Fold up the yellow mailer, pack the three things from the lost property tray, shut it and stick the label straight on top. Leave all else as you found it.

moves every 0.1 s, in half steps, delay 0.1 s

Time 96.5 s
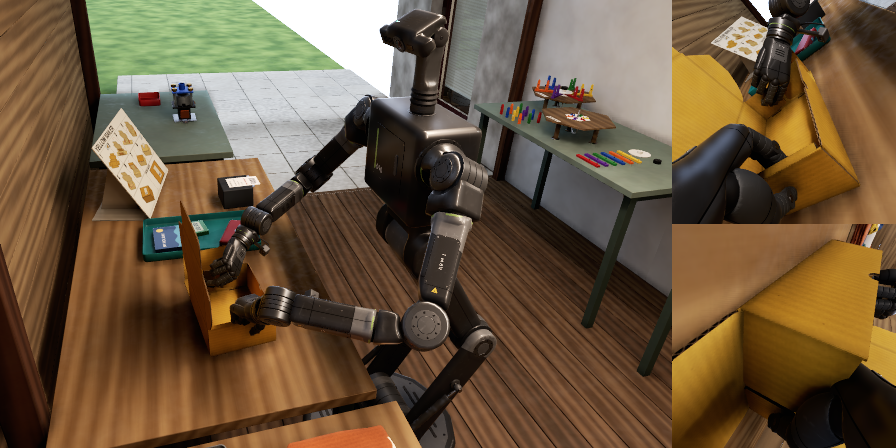C529 R421722556415545474537516408000t516537624i527550624m506549623r490543556l478541551e489682656 L459721505484598515555521419003t515459622i524442624m507439624r490458554l478458551e552679464

Lt502485494i498508497m498510496
Lt502488496i498506498m498508497
Lt501490496i499505498m499507497
L498534507t501491497
Lt501492498i499504499m500506498
Lt501493498
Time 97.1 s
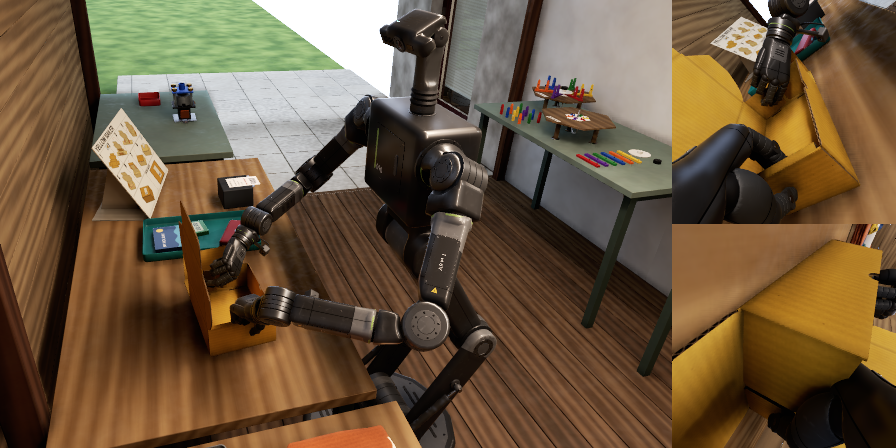C529 R421722556415545474537516408000t516537624i527550624m506549623r490543556l478541551e489682656 L459721505484598515555521419004t515460622i524442624m507439625r490458554l478458551e552679464

Lt501493498i499503499
Lm499505498
Lt501493498
hold
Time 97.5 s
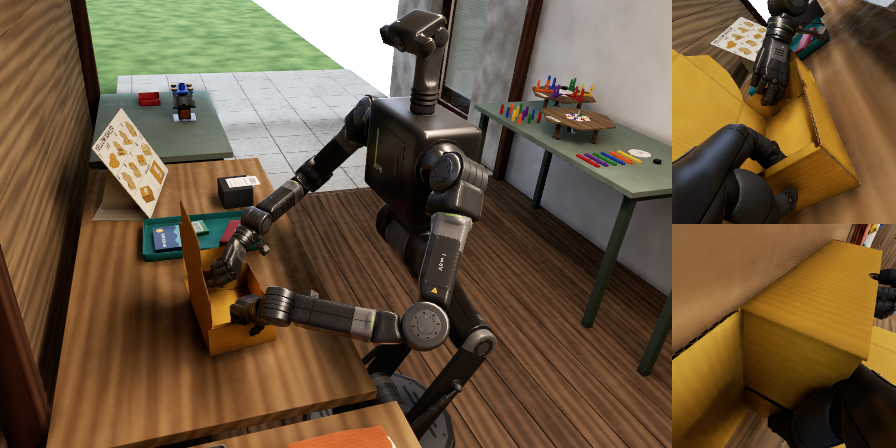C529 R421722556415545474537516408000t516537624i527550624m506549623r490543556l478541551e489682656 L459721505483597514555521419005t515461623i523442624m507439625r490458554l478458551e553679464

hold
Lt501495499i500502500m500504499
L499534506t501497499i500501500m500503499
L499534506497500490500t500498500
